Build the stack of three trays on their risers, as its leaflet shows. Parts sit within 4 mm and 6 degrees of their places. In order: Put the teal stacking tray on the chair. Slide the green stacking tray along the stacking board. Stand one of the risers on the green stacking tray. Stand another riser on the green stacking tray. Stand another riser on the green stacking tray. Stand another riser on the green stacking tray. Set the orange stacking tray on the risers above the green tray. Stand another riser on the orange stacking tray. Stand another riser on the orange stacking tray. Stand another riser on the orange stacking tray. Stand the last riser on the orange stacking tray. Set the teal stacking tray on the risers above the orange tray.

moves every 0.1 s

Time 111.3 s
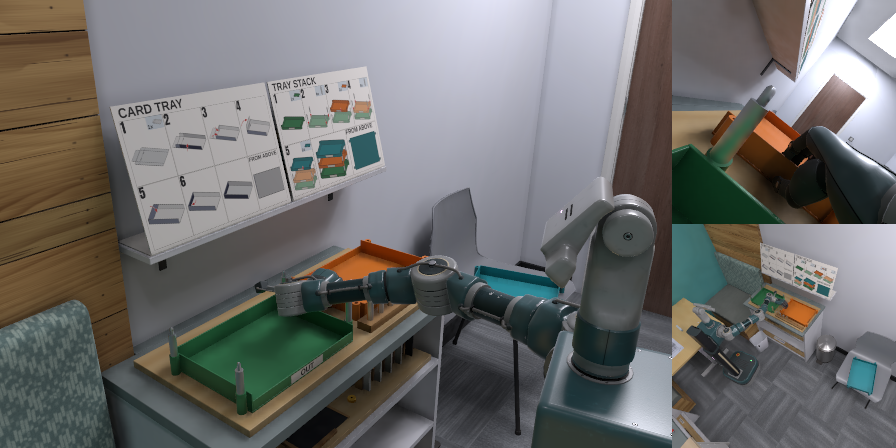C521 R494681588526581552537441572004t515534624i521555625m504552624r487550621l473553610e551638522

R501496499501500499500i499488496r500499500l501497499
R501494499502500499500t502521492
R501490498503500498500l501498499
R501485498504500498500
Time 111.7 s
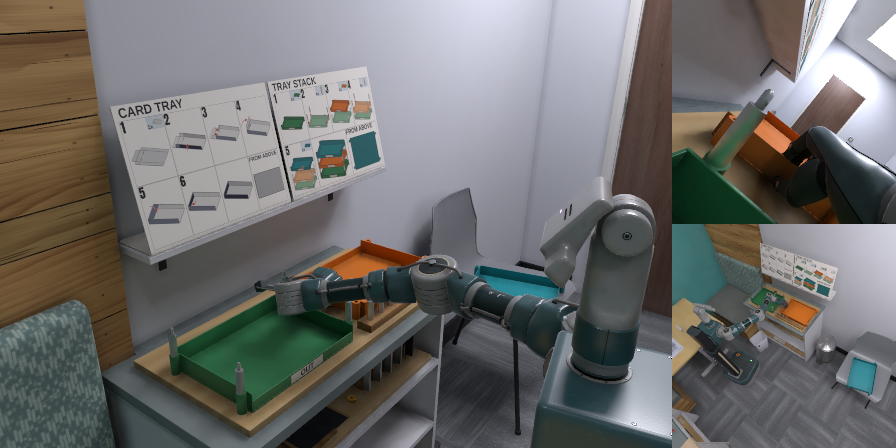C521 R494679588527581553537441572003t515534624i520555625m504550623r487549621l472552609e551637522

R501481498
R501476498503501498500
R501469498t501522491i500485494m501499500l501499500e497484498
R500464497503500498500
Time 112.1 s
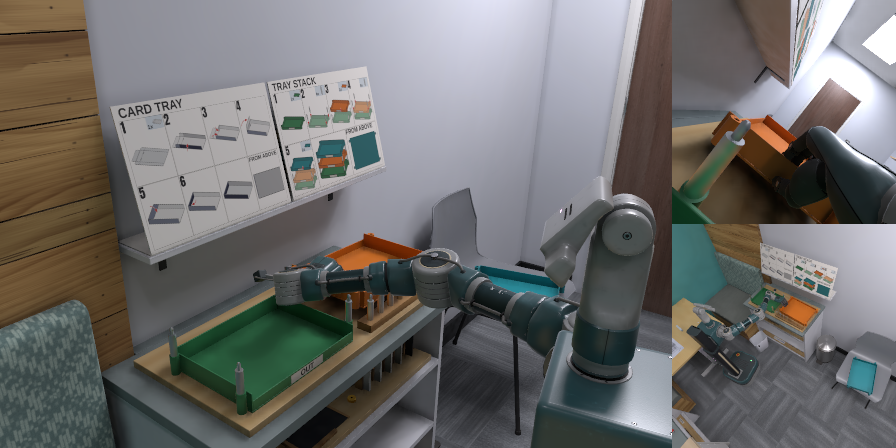C521 R493671588528579554537439570004t515534624i520556625m504550623r487549621l473552609e551632522

R501463498503500498500
R501466498
R501469499
R501473498
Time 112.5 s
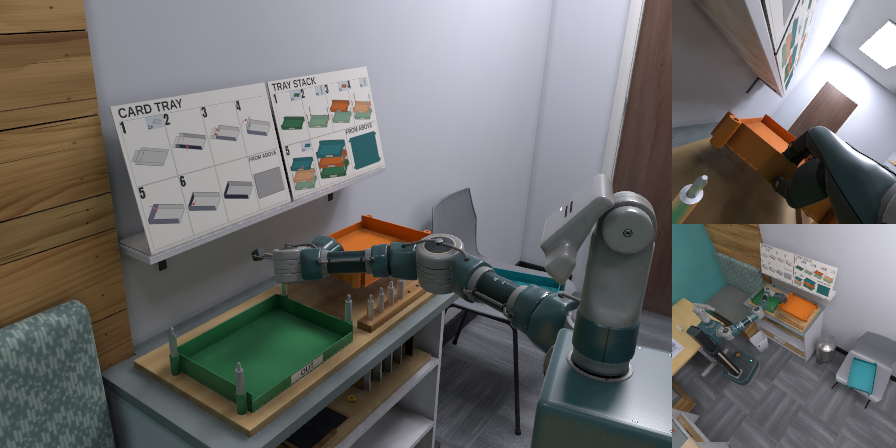C521 R493657588528579555536438570004t515534624i520555625m505550623r487549621l472553610e552625523

R501479498
R500484498
R500491498
hold
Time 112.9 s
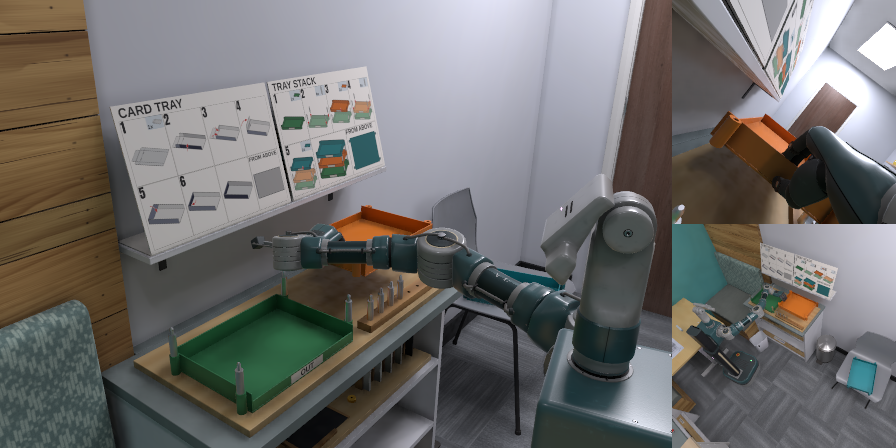C521 R493651588528579555536438570004t515534624i520555625m505550623r487549621l472553610e552623523

Rt500522492i500487495l502497499
hold
R502496498
R506489498502498498500
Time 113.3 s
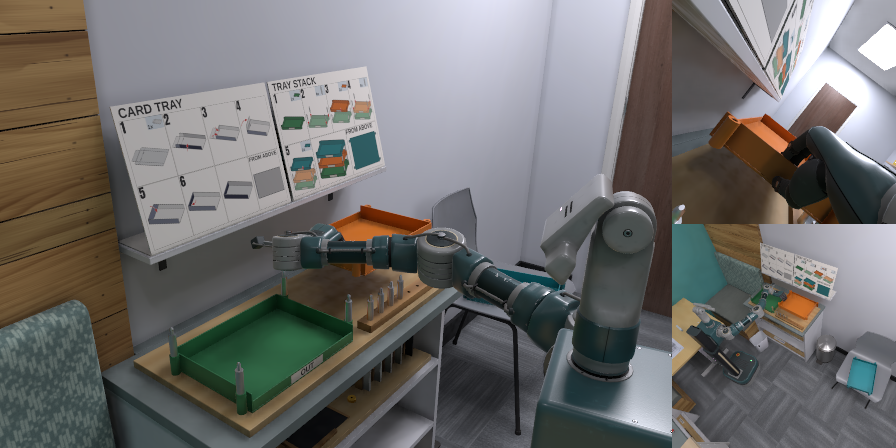C521 R493651588528579555536438570004t515534624i522555625m505550623r487549621l473553610e552623523

R511482498503496498500
R519484498503494499500
R528493497502491499500e543492522
R538499497502487499500e559494526
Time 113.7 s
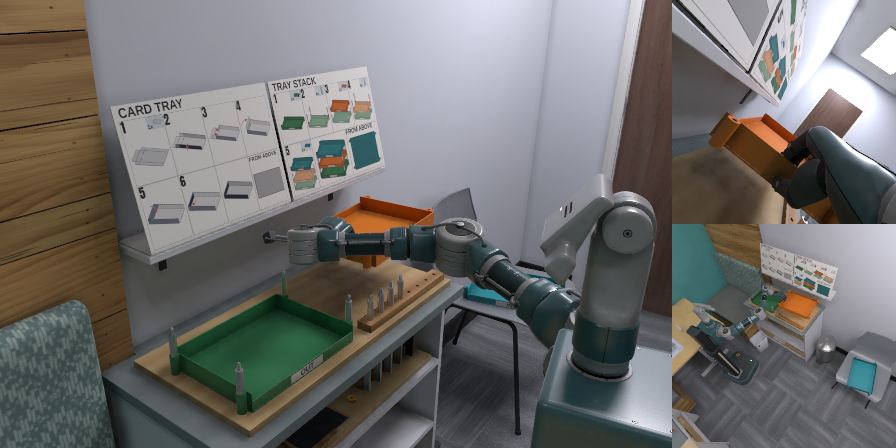C521 R500646587524578558530437572004t516533624i522555625m505550623r487549621l473553610e565619530

R546501497502484499500e569498525
R552502496502482499500
R555503496502481499500
R556503496502480499500
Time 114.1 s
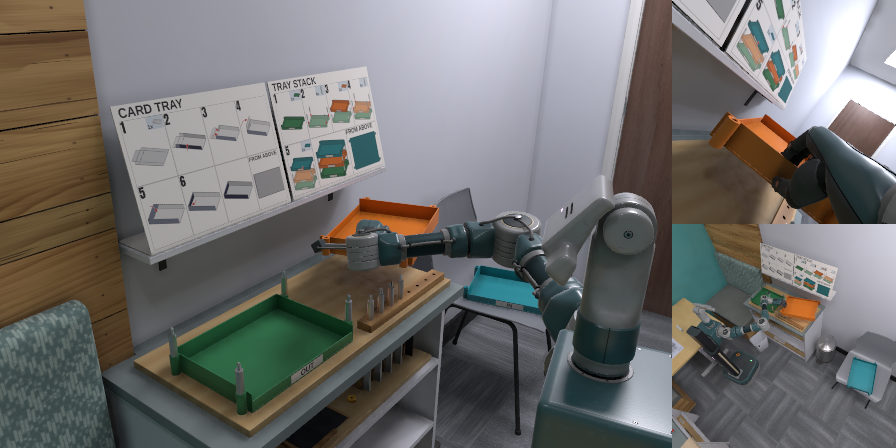C521 R521647587508578562511437577004t516533624i522555625m505550623r487549621l473553610e598620538

R555502496502480499500
R553501494502480500500
R549499493502480500500
R543497491502480500500
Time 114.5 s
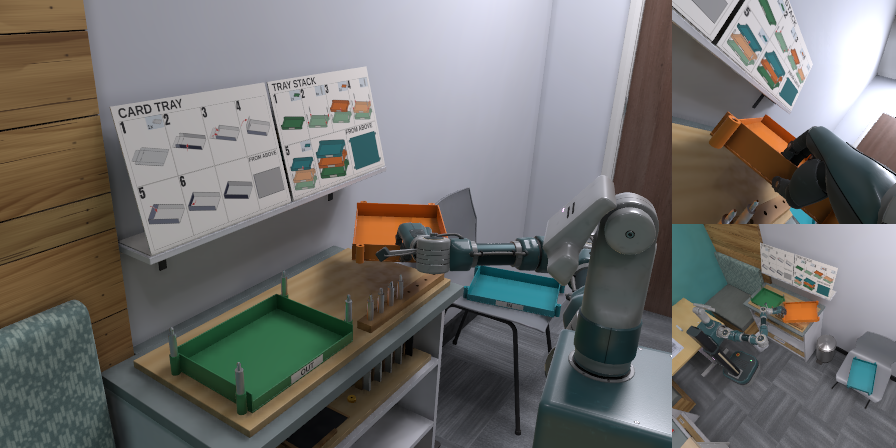C521 R540649585492578562491437577004t516533624i522555625m505550623r487549621l473552610e634629533

R537496488503480500500
R531493485503480500500e555527463
R526491483503480500500
R520489480502480501500
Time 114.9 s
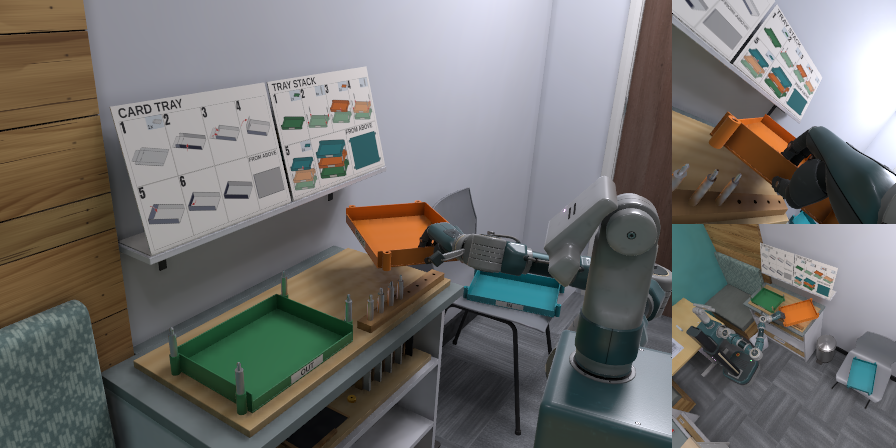C521 R555647579473578557467437570004t516533624i522555625m505550623r487549621l473552610e657640518

R514487478502480501500
R508485475503480501500
R502482473503480501500
R496480470502480502500e513497484
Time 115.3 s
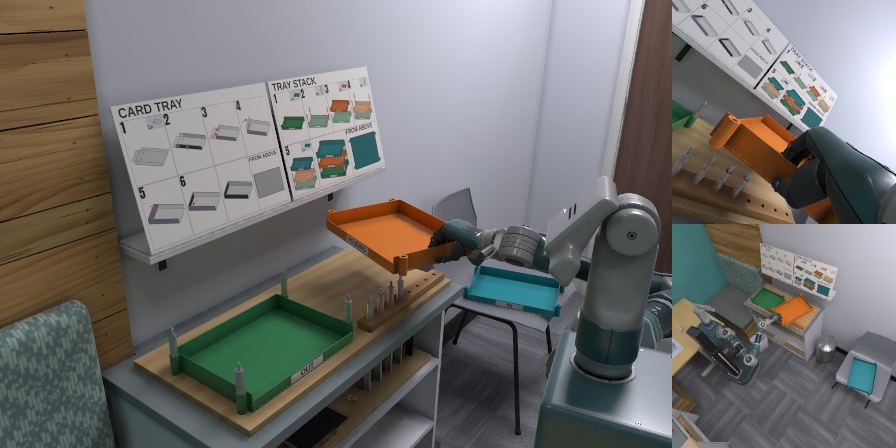C521 R558642569458577547448437558004t516533624i522555625m505550623r487549621l473552610e667641507

R490478468502480502500
R484476465502480502500t499523492i499488496m500498499l502497499
R480475463502480502500
R477475462502480502500e494493508
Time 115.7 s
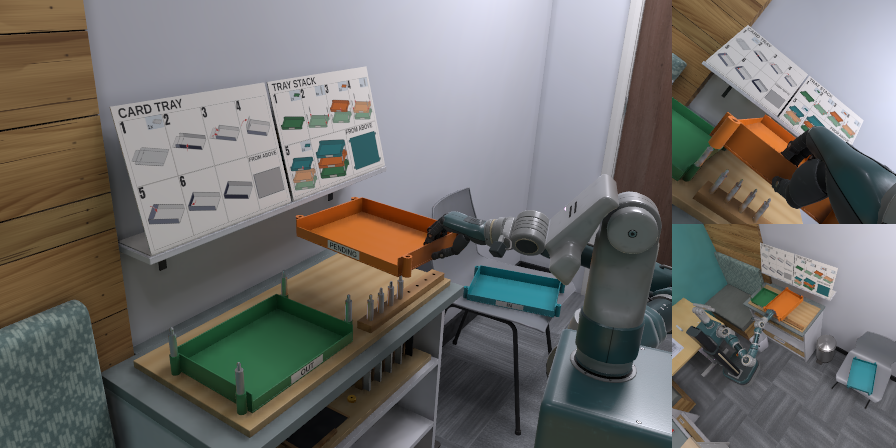C521 R552634557447577535436436543004t516533624i522556625m505550623r487549621l473552610e669637506

R476475463502480502500e489498513
R476477465502479502500e488500515
R477480467502479502500e486501516
R477485471501480502500
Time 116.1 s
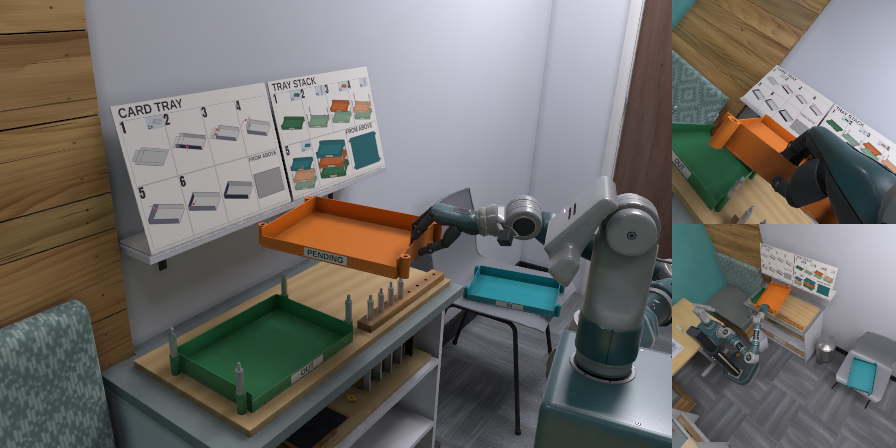C521 R541624540438577516426436519004t516533624i522556626m505550623r487549621l474552610e663636513

R477488474501480502500
R477493478501480502500
R478497481501480503500
R479501485501480503500
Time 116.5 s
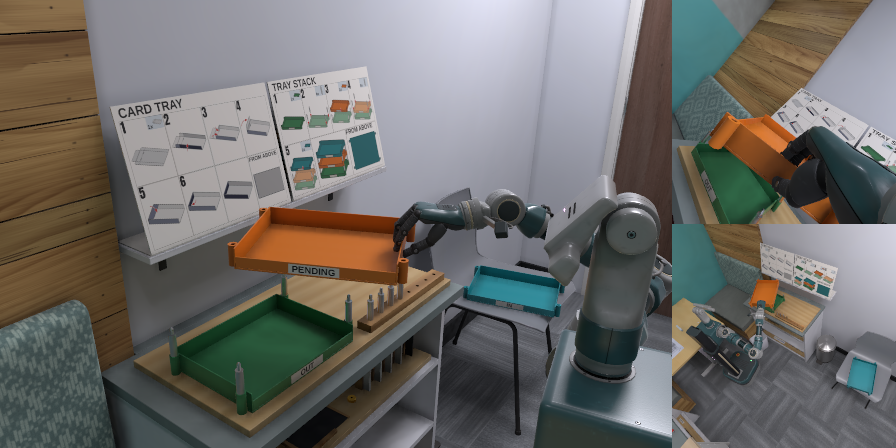C521 R531622530436577498423436497004t516533624i522556626m505550623r487549621l474552610e654634521

R480504489501480502500
R480508492501480502500
R480513495500480503500
R481517499500480503500i498486494m500499499l502498499
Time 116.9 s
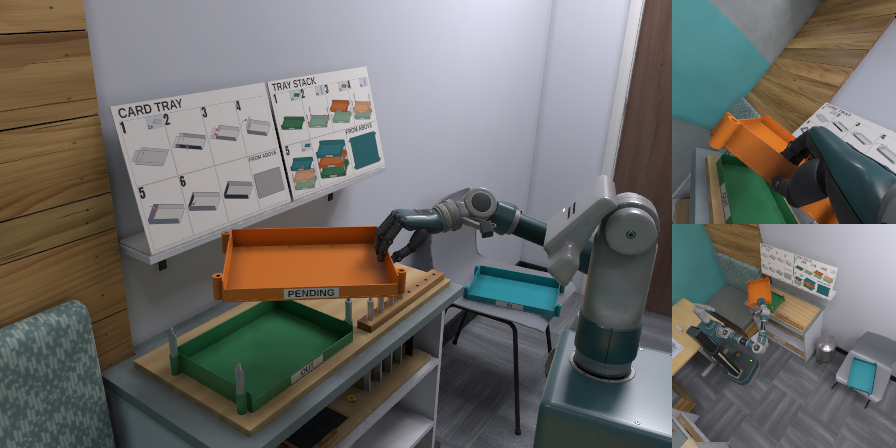C521 R523626527439576479428436475004t516533624i522556626m505550623r487549621l474552610e644632528

R482519503500481504500
R485518504500484504500
R489515504499488504500
R492513504499490504500i499488495l501498499
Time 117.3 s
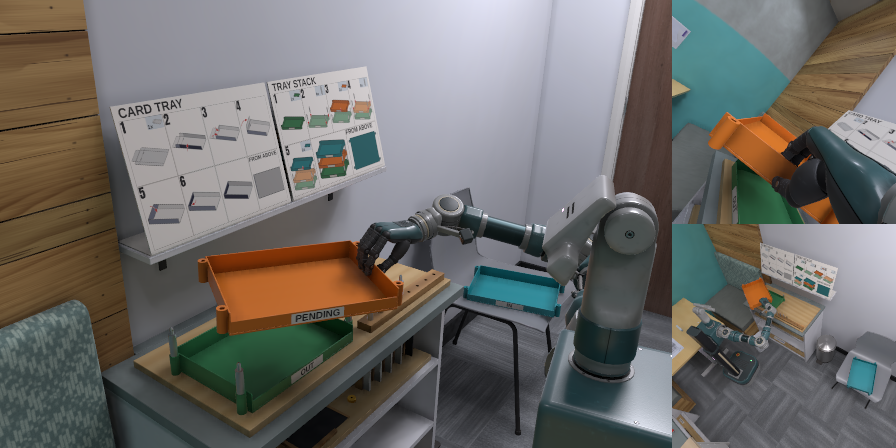C521 R516634528444575465437434460004t515533624i522555625m505550623r487549621l474553610e633629533

R492514504500490503500
R489517506500488503500
R487521507500486502500
R488522508499486502500
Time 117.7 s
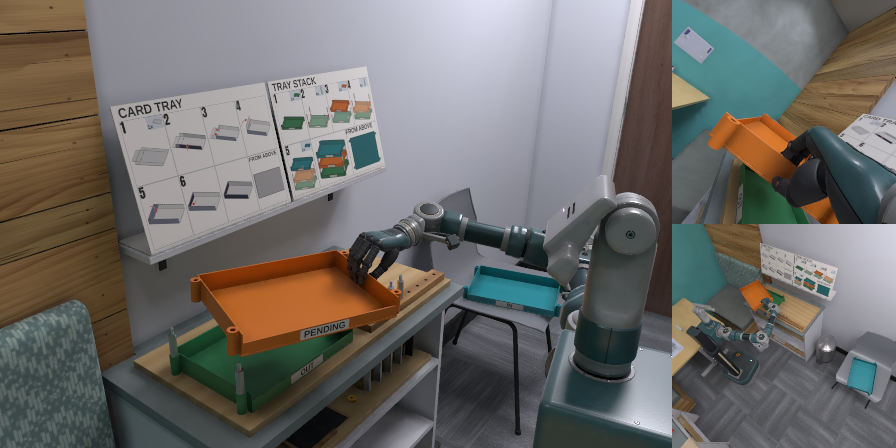C521 R512641531449575457445433450003t515534624i522555625m505550623r487549621l474554609e622630536

R489518506499488502500
R493511503499492502500
R495507501499494502500
R498503500
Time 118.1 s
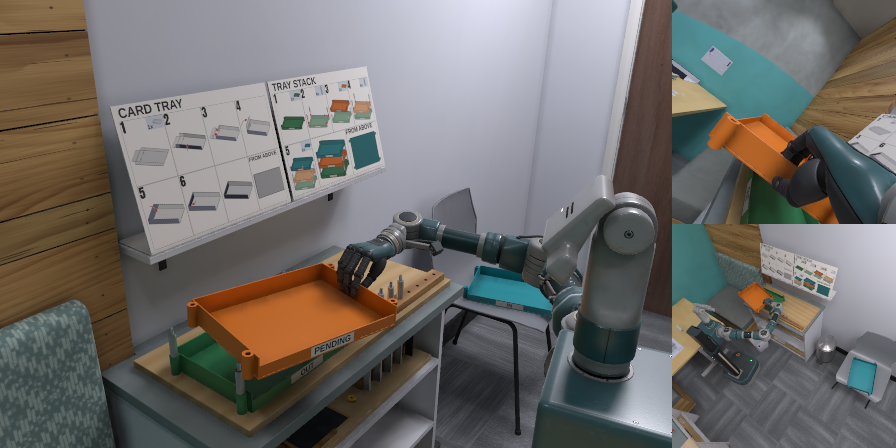C521 R508648533455574450453433443004t515534624i522555625m505550623r487549621l474554609e612634538

R500500500499499502500
R501498499
hold
hold
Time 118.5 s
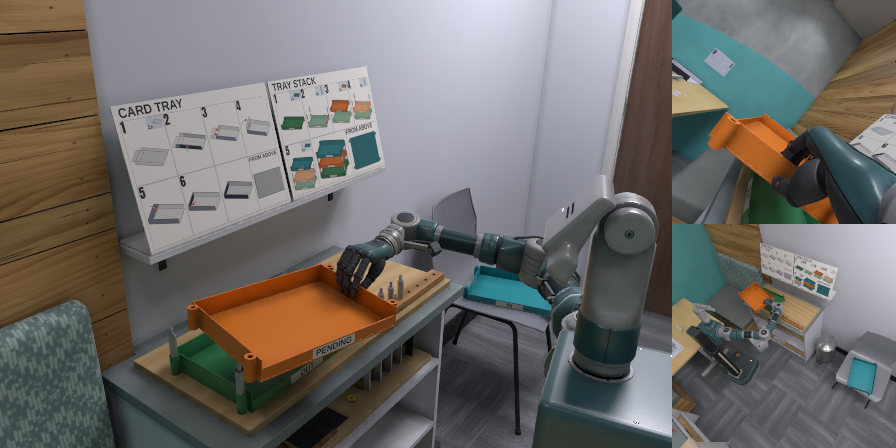C521 R508648533456574450453433442004t515534624i522555625m505550623r487549621l474554609e611634538

hold
hold
hold
R500498498498500502500
hold
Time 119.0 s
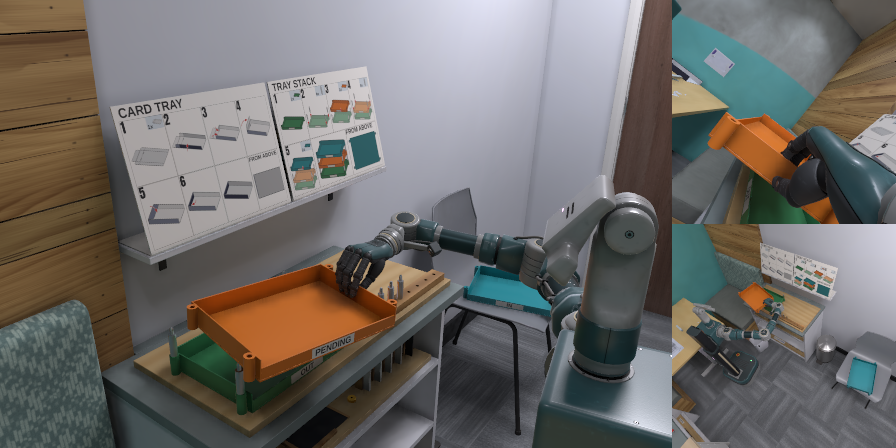C521 R508648533456574449454433443004t515534624i522555625m505550623r487549621l474554609e611634538

Ri498488496m500498499
hold
B501498501
B503492505
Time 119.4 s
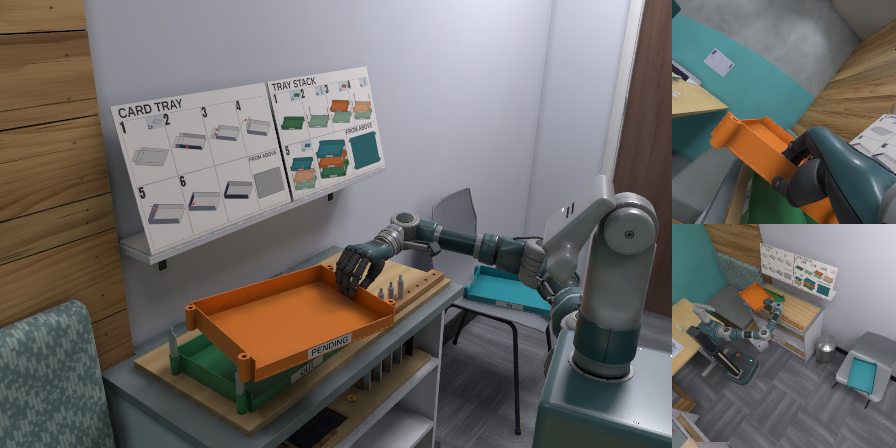C521 R508648533456574449454433442005t515534624i521557626m504550623r487549621l473554609e611634539

B507482511
B510473517
B514465521
R501498500 B516459525
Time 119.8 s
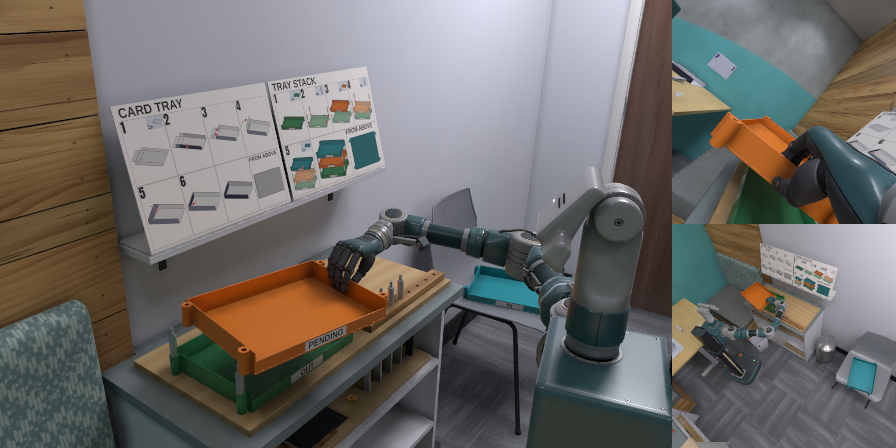C521 R503648542458574447456433440005t515534624i521557626m504550623r487549621l473554609e606634550

B518455528
B518453530
B518453530
B518454529
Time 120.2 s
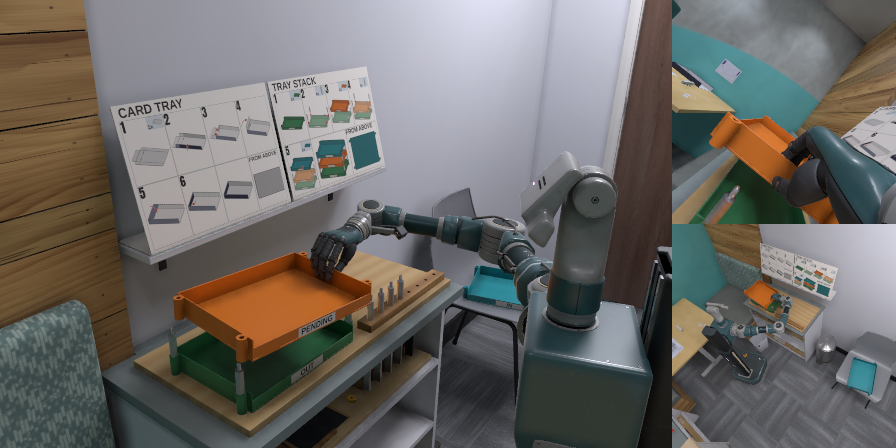C521 R494648554463574443462433437005t515534624i521557626m504550623r487549621l473554609e596634571

B517457527
B515462523
B512469519
B509477515
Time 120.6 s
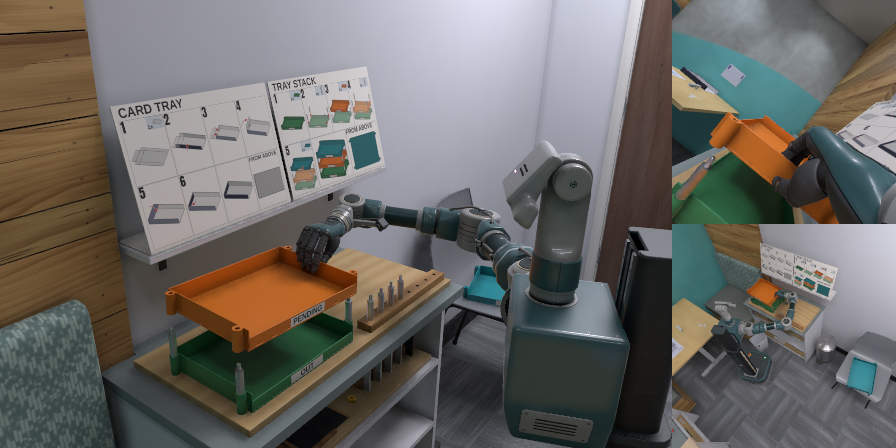C521 R486648564467574441466433435005t515534624i521557626m504550623r487549621l473554609e587634588

B505486510
hold
hold
hold
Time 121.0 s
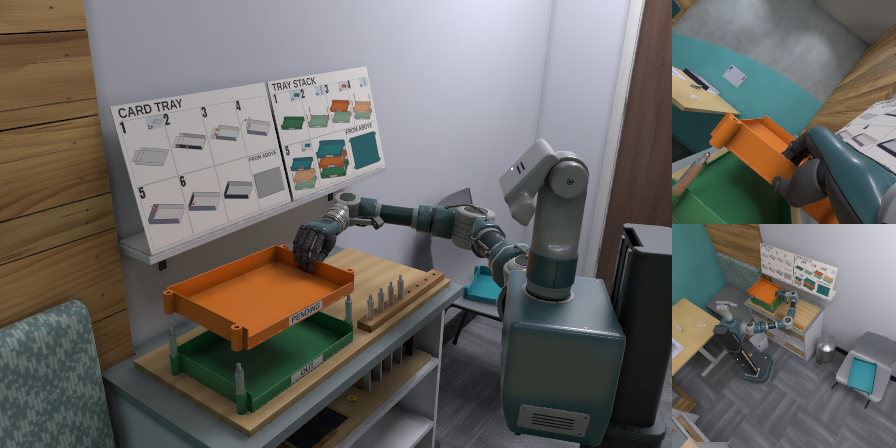C521 R485648564467574441467433434005t515534624i521557626m504550623r487549621l473554609e584634591

Rt499522491i500485494l501498499
hold
hold
Ri498488495
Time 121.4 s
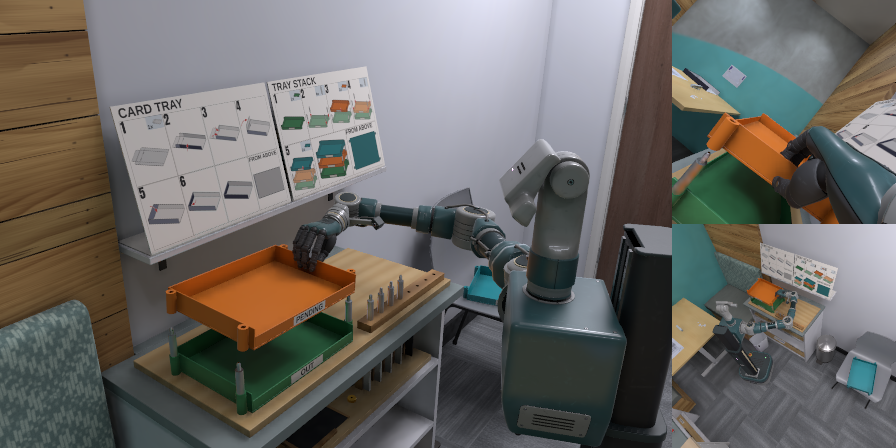C521 R485648565467574441467433434004t515534624i522555625m504550623r487549621l473554609e584634591

hold
hold
R500502499498501500500
R500505498497502499500
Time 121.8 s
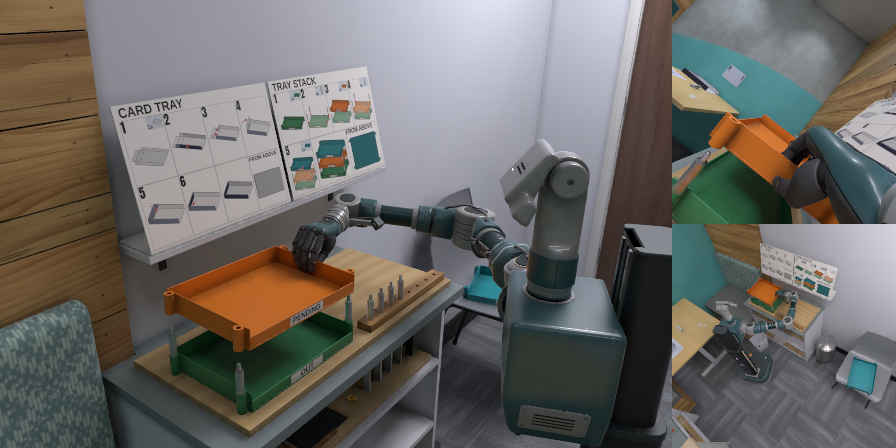C521 R485649565468574441465433435004t515534624i521556625m504550623r487549621l473554609e584634591

R500508498497502499500
R501507499
R501507499498501500500e498508500
R501506499e500510499
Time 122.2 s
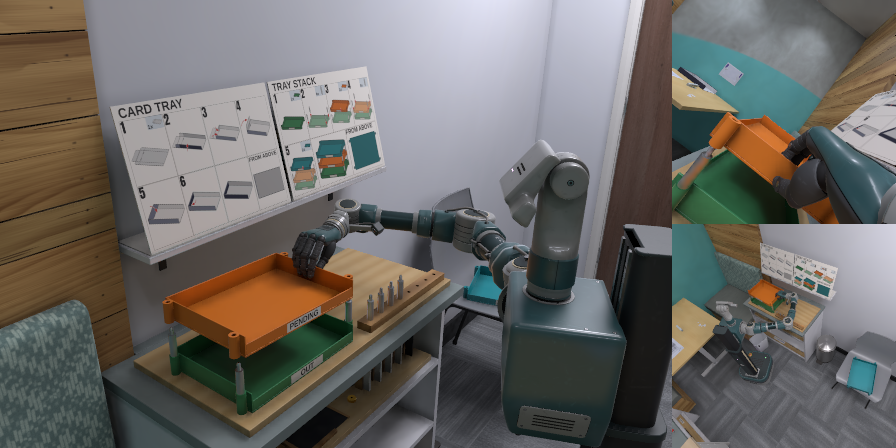C521 R485653564468574441463433436004t515534624i521556625m504550623r487549621l473554609e585636591

R501505499498500502500e499509499
R501505499e499507499
hold
hold
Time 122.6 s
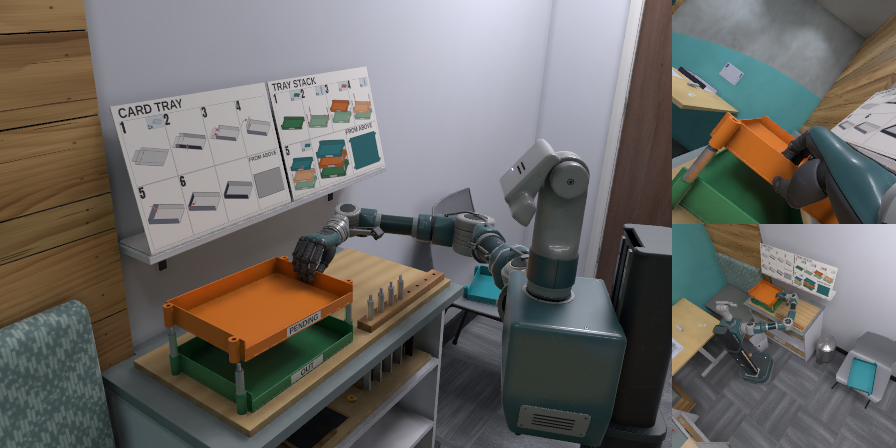C521 R485655564468574440463432436004t515534624i521556625m504550623r487549621l473554609e585639591

hold
hold
hold
hold
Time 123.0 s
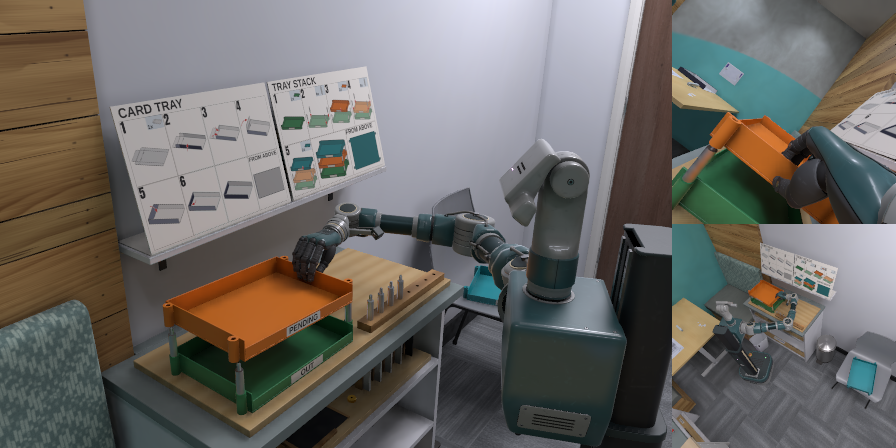C521 R485655564468574440463432436004t515534624i521556625m504550623r487549621l473554609e585639591

R502498498
hold
hold
hold
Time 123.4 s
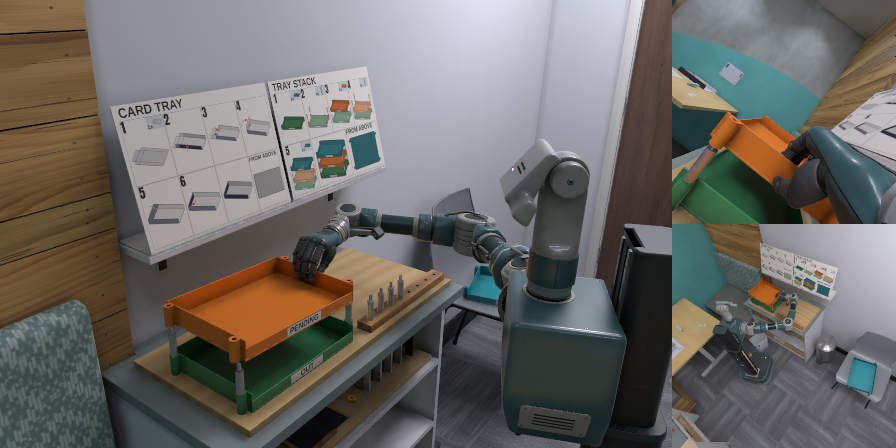C521 R485655564468574440463432436004t515534624i521556625m504550623r487549621l473554609e585639591

hold
R500499499498499502500
R500499499498498503500e494506499
hold
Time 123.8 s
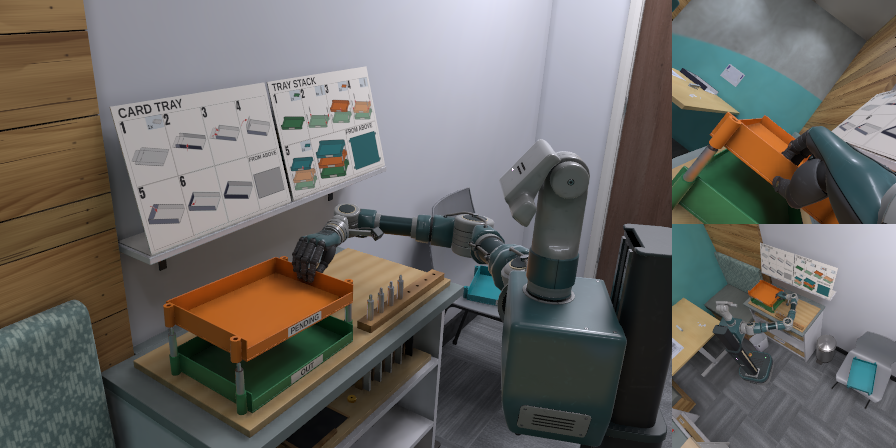C521 R485655564468573439465432436004t515534624i521556625m504550623r487549621l473554609e584639591

R501499498499499502500e497507499
R501500498500499501500e496506499
R501501498e496506499
R501500498500500500500e498506499
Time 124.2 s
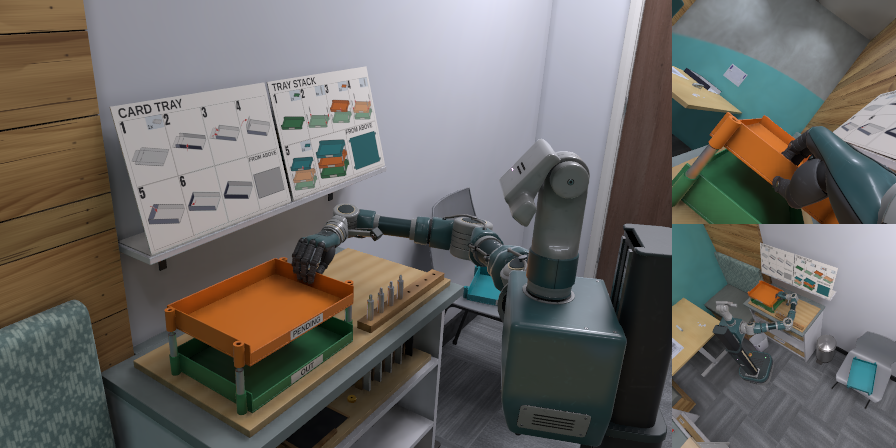C521 R485656564469574440465433435004t515534624i521556625m504550623r487549621l473554609e583641591

R501500498501500500500e498506499
R500500498501500500500e497505499
R500500498500500500500e497505499
R500500499500500500500e497504499
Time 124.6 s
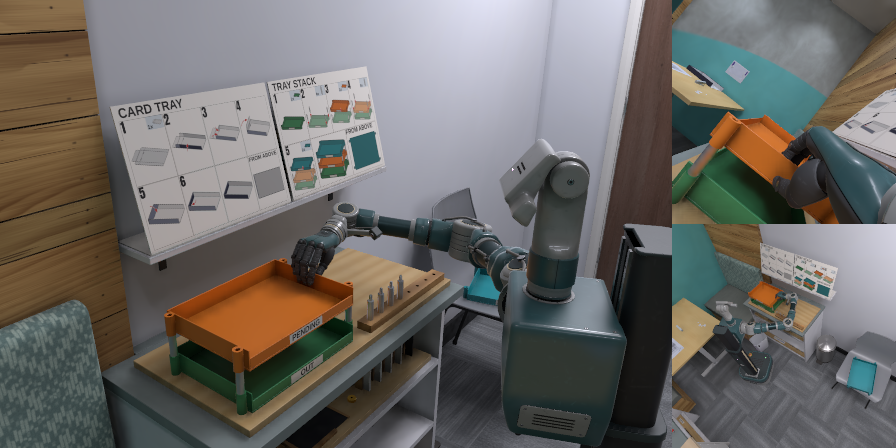C521 R484657564471576442464435433004t515534624i521556625m504550623r487549621l473554609e583642590

R501500499e499504499
hold
hold
R501498499t499521492i500487496m500497498
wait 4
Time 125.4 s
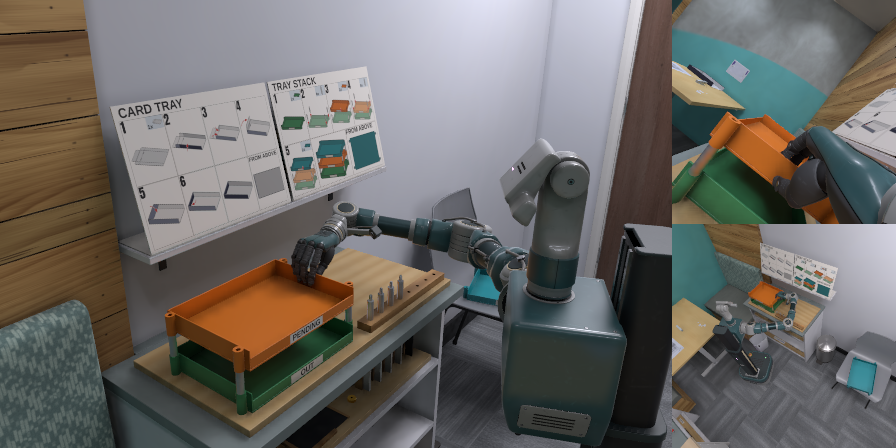C521 R485657564471577443463436432004t515534624i522557626m504550623r487549621l473554609e583643590

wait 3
Rt499520493i498487495
R501499499500500500500t499510497i499494498m500499499l500499500
Rt500499500i501500500m500501500l500501500
Ri501501500r500501500
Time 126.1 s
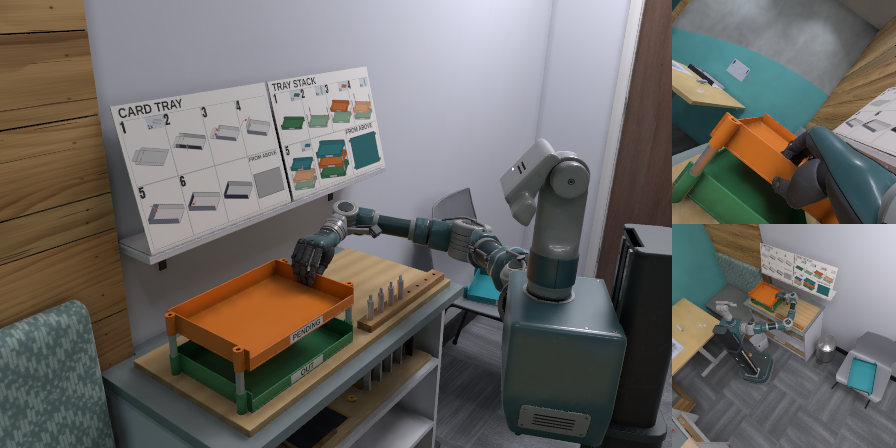C521 R485657564472578444463437432005t515533624i522557626m504551623r487549621l473554609e583643590

Rt500499500i500502500m500502500r500502500l500502500
Rt500498500i500502500m500502500r500503500l500502500
Rt500497500i500503500m500503500r500504500l500503500
Rt500491500i500510499m500513501r500514500l500511500
